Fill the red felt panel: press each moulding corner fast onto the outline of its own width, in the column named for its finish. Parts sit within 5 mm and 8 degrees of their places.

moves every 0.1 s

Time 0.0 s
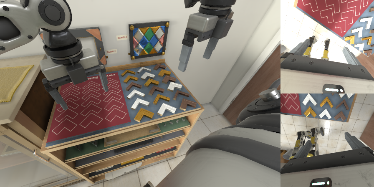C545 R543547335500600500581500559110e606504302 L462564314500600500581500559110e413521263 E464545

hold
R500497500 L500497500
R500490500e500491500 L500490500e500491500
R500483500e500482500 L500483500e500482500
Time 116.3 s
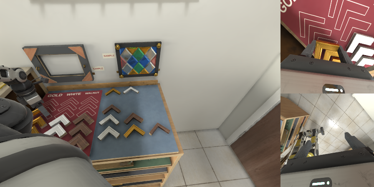C543 R612547226500600500582500443110e602505156 L377621351500600500578500437071e390521296 E535543

L500512500
L500513500
L500510500500500500511
L500506500
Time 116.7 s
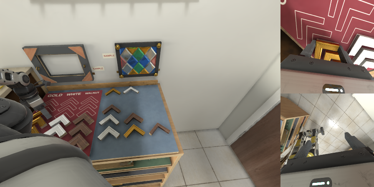C543 R612547226500600500582500443110e602505156 L377626351500600500578500437082e391524299 E535543

hold
L500500500
L500498500
L500492500
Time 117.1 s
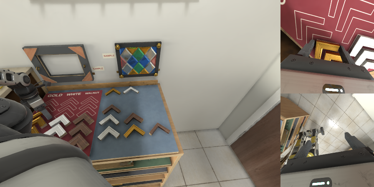C543 R612547226500600500582500443110e602505156 L377626351500600500578500437082e391524299 E535543

L500486500
L499488500
L500494500
hold
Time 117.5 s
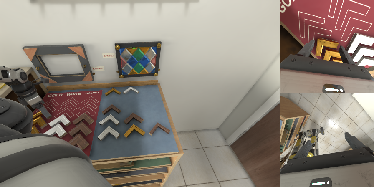C543 R612548226500600500582500443110e602505156 L377622351500600500577500437082e390522297 E535543

hold
L500500500500501500460
L500500500500501500460
L500500500500500500476
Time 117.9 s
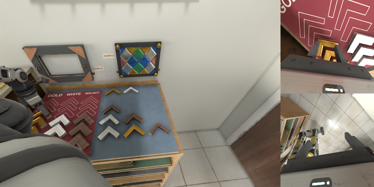C543 R612547226500600500582500443110e602505156 L377622351500600500577500436042e390522297 E535543

hold
L500501500
L500504500
L500506500
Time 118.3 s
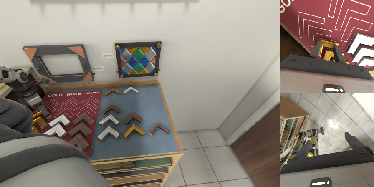C543 R612547226500600500582500443110e602505156 L377623351500600500577500436040e390522297 E535543

L500505500
hold
L501501500
L501502500
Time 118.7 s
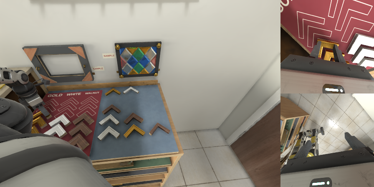C543 R612547226500600500582500443110e602505156 L377624351500600500577500436040e390523298 E535543

L500502500
hold
L500502500
L500503500
L500507500
L500510500
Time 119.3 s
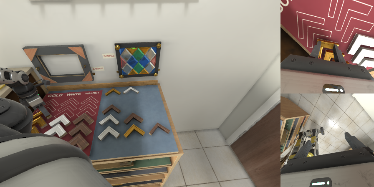C543 R612548226500600500582500443110e601505156 L376624352500600500577500436040e390523299 E535543

L499511500
hold
hold
L500500500
L501489499
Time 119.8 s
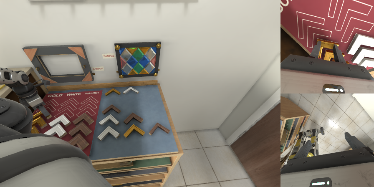C543 R612548226500600500582500443110e602505156 L377624351500600500577500436040e390523298 E535543

L505481498
L513479496
L526484493
L537490490500499500540
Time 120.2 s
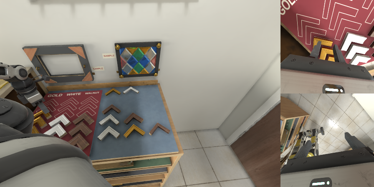C543 R612547226500600500582500443110e602505156 L383617350500600500577500436040e389517293 E535543

L546495488500499500540
L551498486500499500530
L553500485
L553501486500499499500e501500502
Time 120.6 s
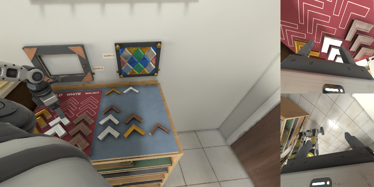C543 R612547226500600500582500443110e602505156 L404615344499600500578501437085e389513291 E535543

L554501486500498499500e501505505
L554500486
L553500485499499500500
L553500485499499500500
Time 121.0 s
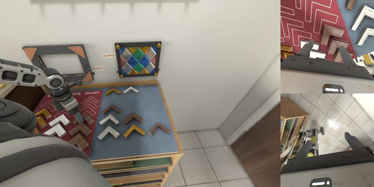C543 R612547226500600500582500443110e602505156 L425615338500600500579500438085e390515295 E535543

L553500485500498500500
L553501485
L553501486
L552502486499499499500
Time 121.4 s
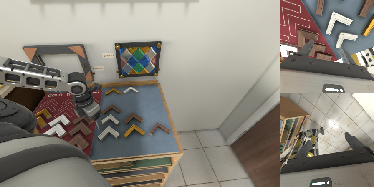C543 R612547226500600500582500443110e602505156 L451615331499600500580501440085e394524305 E535543

L545506488
L536512490500499500500
L524516493
L514516496
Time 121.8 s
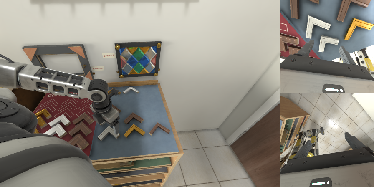C543 R612547226500600500582500443110e602505156 L468620326500600500581500441085e402536315 E535543

L506511498
L501507499
L500503500
hold
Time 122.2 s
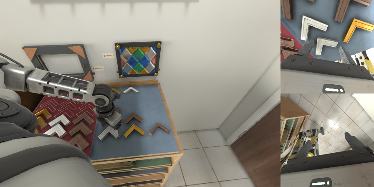C543 R612547226500600500582500443110e602505156 L469623326500600500581500441085e404539317 E535543

hold
L500508501
L499516501500499500500
L499516500
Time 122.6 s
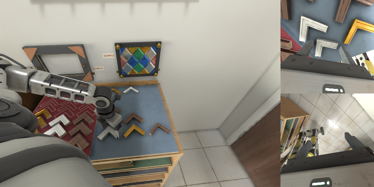C543 R612547226500600500582500443110e602505156 L469626326500600500581500441085e405541317 E535543

L500511500
L500505500
L500502500
hold
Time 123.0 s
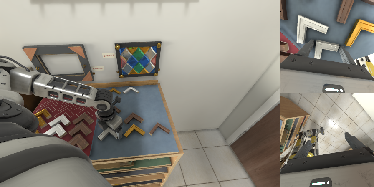C543 R612547226500600500582500443110e602505156 L469629326500600500581500442085e405542318 E535543

L500500500500500499476
hold
L500500500500500500500
hold
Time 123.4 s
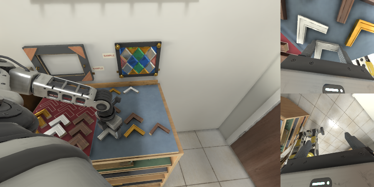C543 R612547226500600500582500443110e602505156 L469630326500600500581500442071e405542318 E535543

L500498500
L499490501
L496481502
L490474504
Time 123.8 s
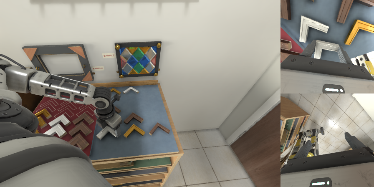C543 R612547226500600500582500443110e602505156 L468625327500600500581500442071e404539317 E535543

L482471508
L470477513500501500500
L461485517
L456493519500501500500
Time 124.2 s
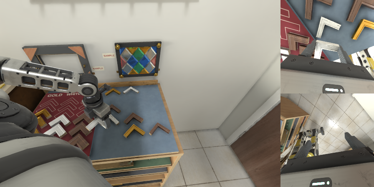C543 R612547226500600500582500443110e602505156 L456615332500600500581500441071e396527308 E535543

L454498520500501500500e488482478
L454501520500502501500
L455500520
L454500519500502501500
